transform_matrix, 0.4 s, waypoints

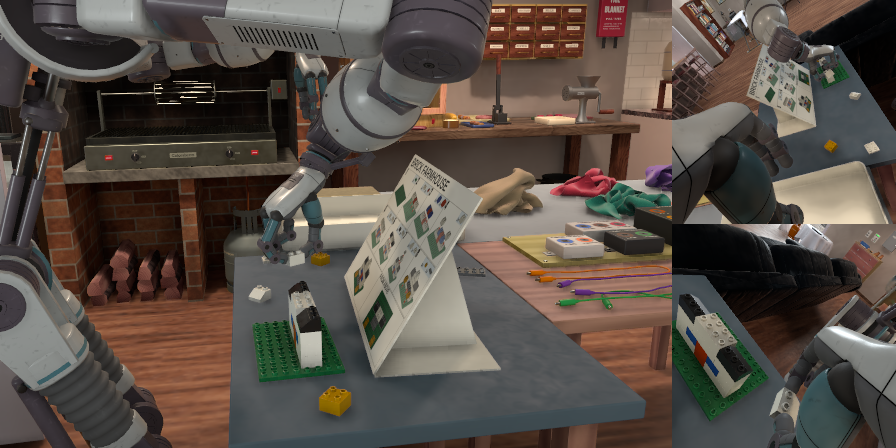R 350 -159 881, 1 0 -100, -98 -19 -1, 14, tips 24 34 133, 26 80 135, 9 56 79. L 582 297 1107, 0 0 -100, -1 100 0, 46, tips 21 -25 153, 33 -91 155, 9 -91 154. Base. Camera -4 -1130 1224, 40 88 -26, 91 -42 -2
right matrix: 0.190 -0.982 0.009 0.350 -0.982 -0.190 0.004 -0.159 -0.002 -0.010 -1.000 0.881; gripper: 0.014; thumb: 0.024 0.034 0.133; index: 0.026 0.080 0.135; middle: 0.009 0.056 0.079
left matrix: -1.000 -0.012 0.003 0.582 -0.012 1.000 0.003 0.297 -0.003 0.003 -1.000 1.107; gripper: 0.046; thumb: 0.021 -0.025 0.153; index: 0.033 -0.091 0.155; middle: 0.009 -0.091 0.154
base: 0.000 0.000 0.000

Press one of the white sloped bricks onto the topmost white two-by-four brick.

right matrix: -0.105 -0.994 0.004 0.331 -0.994 0.105 0.002 -0.249 -0.003 -0.004 -1.000 0.901; gripper: 0.000; thumb: 0.025 0.046 0.128; index: 0.028 0.067 0.129
left matrix: -1.000 -0.011 0.002 0.581 -0.011 1.000 0.005 0.296 -0.002 0.005 -1.000 1.107; thumb: 0.022 -0.025 0.153
